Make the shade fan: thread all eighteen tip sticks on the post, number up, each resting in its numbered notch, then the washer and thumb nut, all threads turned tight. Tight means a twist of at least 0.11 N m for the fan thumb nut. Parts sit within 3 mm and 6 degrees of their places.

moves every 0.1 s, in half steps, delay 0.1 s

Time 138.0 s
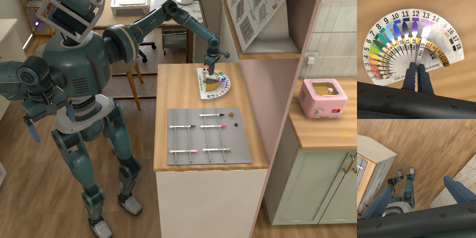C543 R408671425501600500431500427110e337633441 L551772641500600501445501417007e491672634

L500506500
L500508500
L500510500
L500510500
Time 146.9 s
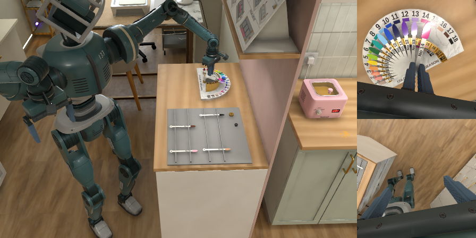C543 R408671425501600500431500427110e337633441 L550772640500600501431500427007e491671634

L500506500
L502506500
L500508500
L500510500
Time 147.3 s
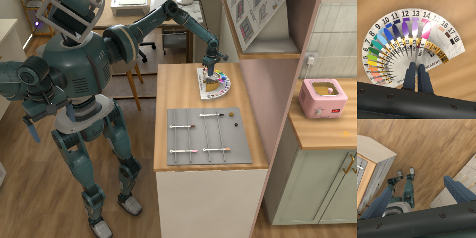C543 R408671425501600500431500427110e337633441 L550774640500600501431500427007e491672634

L500510500
L500510500
L500508500
L500508500
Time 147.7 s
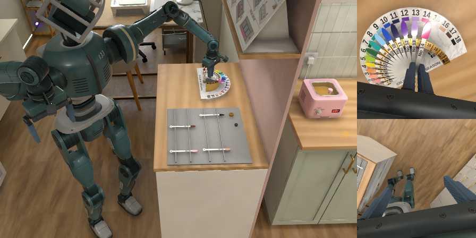C543 R408671425500600500431500427110e337633441 L550776640500600500431500427007e492674634

L500508500
L500510500
L500510500
L500508500
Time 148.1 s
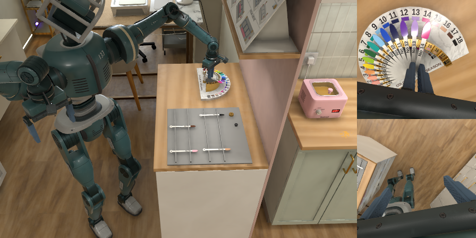C543 R408671425501600500431500427110e337633441 L550778640500600501431500427007e493675634

L500508500
L500506500
L500504500
L500502500500500500510
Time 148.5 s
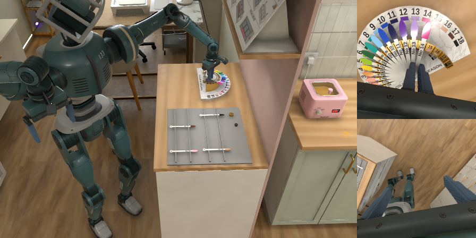C543 R408671425501600500431500427110e337633441 L550779640500600501431500427007e493676634

L500502500500500500507
hold
hold
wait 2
L497482494500500500516
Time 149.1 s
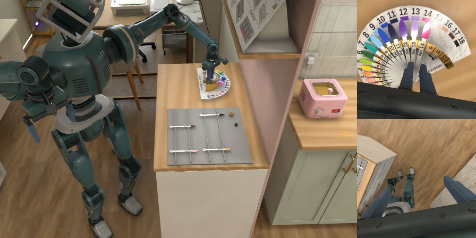C543 R408671425501600500431500427110e337633441 L550780640500600501431500427014e493676633

L492466481500498500500
L484460456500492500500
L475462431500488500500
L469470414500486500500
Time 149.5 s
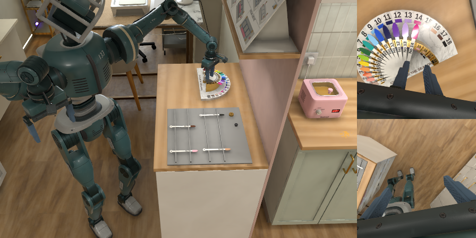C543 R408671425500600500431500427110e337633441 L546772631500600501435501424030e490668634

L466482402500484500500
L464494398500482502500
L462498398500482502500
L462500398500482500500
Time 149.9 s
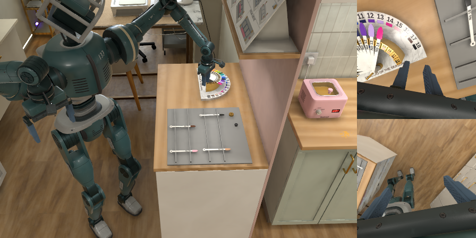C543 R408671425500600500431500427110e337633441 L539769609500600501445501417030e490663632

L462500398500480500500
L464500398498480500500
L464502396498482500500
L462502396498482500500
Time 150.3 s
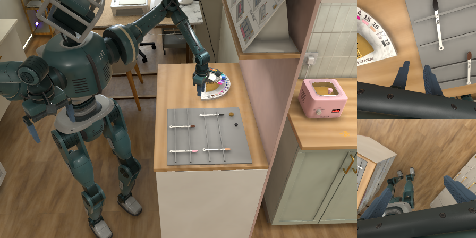C543 R408671425500600500431500427110e337633441 L531769586500600501457501410030e494668631

L462500398500482500500
L464500398500482500500
L464500398500482502500
L464500398500482502500
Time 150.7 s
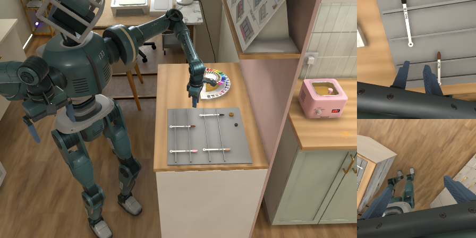C543 R408671425500600500431500427110e337633441 L523769563500600501469501405030e498689629

L464502398498482500500e519618448
L462506398498482500500
L462508398500482500500
L462514400500484500500
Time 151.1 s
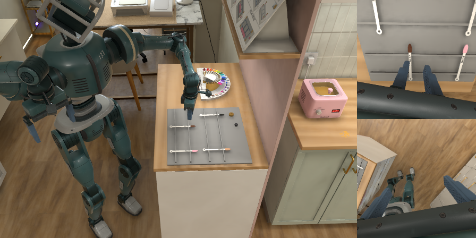C543 R408671425501600500431500427110e337633441 L515770540500600500483500401030e502714614

L462520398500484500500
L464528400500482500500
L466534404500484500500
L468544416500486500500
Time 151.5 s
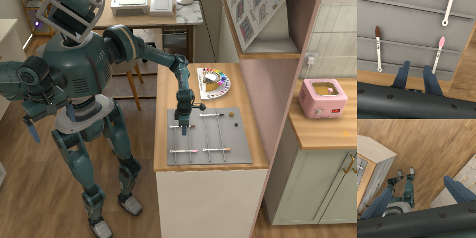C543 R408671425500600500431500427110e337633441 L507776519500600501496501400030e502730592

L475548433500490500500
L484544458498494498500
L494534481498496498500
L498520496
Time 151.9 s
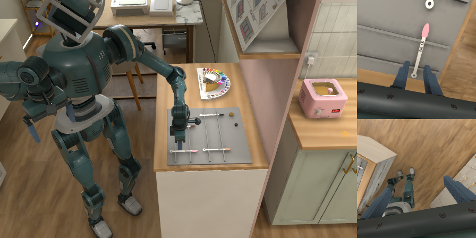C543 R408671425500600500431500427110e337633441 L504786509501600501502501400030e499736583

hold
hold
hold
L500508500500500500490
L498516500
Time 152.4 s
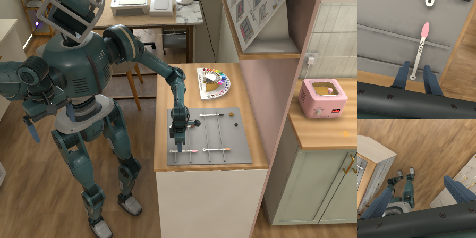C543 R408671425501600500431500427110e337633441 L504787508501600500502500400029e499736583

L498522500500502500500
L500520500
L500516500
L500512500
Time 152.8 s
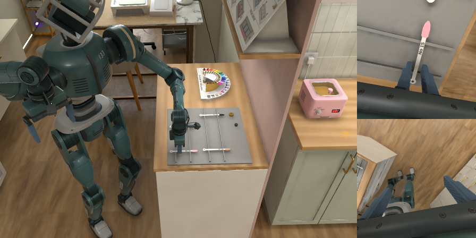C543 R408671425501600500431500427110e337633441 L503791508501600500501500400020e498737583

hold
L500502500
L500502500500500500480
hold
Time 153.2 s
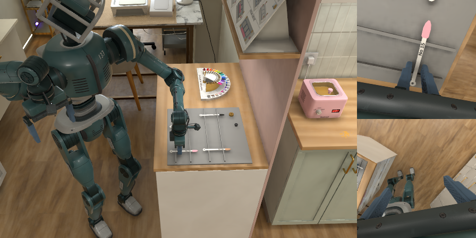C543 R408671425501600500431500427110e337633441 L503792508501600500501500400016e498738583

hold
hold
hold
hold
L502482504
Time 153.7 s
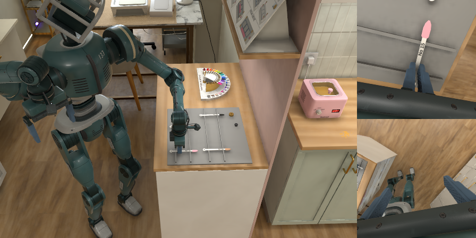C543 R408671425501600500431500427110e337633441 L503792508501600500501500400007e498738583

L505464513500502500500
L513452533500508500500
L520446556500512502500
L526450575500516502500
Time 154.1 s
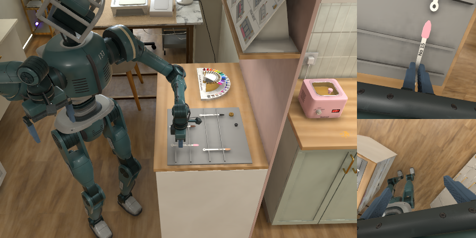C543 R408671425501600500431500427110e337633441 L506782515501600500496500400007e501733590

L531458588500518500500
L533466594500520500500e509432591
L534472596502520500500
L534478598502520500500
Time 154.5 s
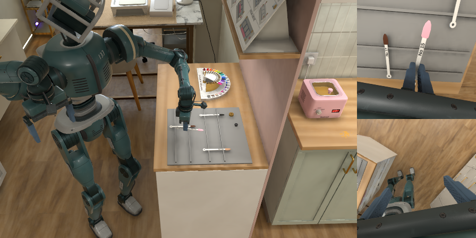C543 R408671425501600500431500427110e337633441 L513774536501600500481500402007e502718610

L534482598500520502500
L536486600500520500500
L534490600500520500500
L536494600500520500500
